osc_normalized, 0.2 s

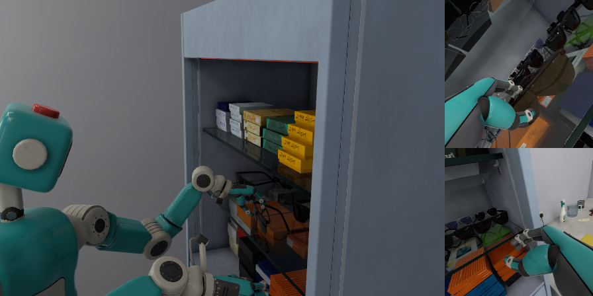R 417 147 52, 16 91 -37, 99 -17 0, 14, tips 10 19 82, 16 43 83, 4 43 83, -7 26 44, -14 25 39. L 290 490 35, 45 17 -87, -75 -46 -48, 19, tips 10 -17 82, 16 -46 83, 4 -46 83, -7 -26 44, -14 -26 40. Camera 624 -417 435, -42 88 -23, 90 43 0

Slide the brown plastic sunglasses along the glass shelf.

[0.000, 0.000, 0.000, 0.000, 0.000, 0.000, 0.55, 0.000, 0.000, 0.000, 0.000, 0.000, 0.000, 0.000, 0.000, 0.000, 0.000, 0.000, 0.000, 0.000, 0.000, 0.000, -0.003, 0.003, -0.016, -0.006, 0.021, 0.000, 0.39, 0.000, 0.000, 0.000, 0.000, 0.000, 0.000, 0.000, 0.000, 0.000, 0.000, 0.000, 0.000, 0.000, 0.000, 0.000]
